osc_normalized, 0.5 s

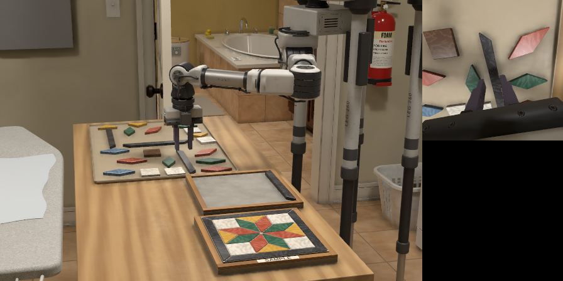R 694 79 54, 0 0 -100, -98 19 0, 29. Base. Camera 1436 1832 655, -41 -86 -29, -90 43 0

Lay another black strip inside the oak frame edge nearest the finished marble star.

[0.010, 0.095, -0.085, 0.013, -0.005, -0.024, 0.47, 0.000, 0.000, 0.000]
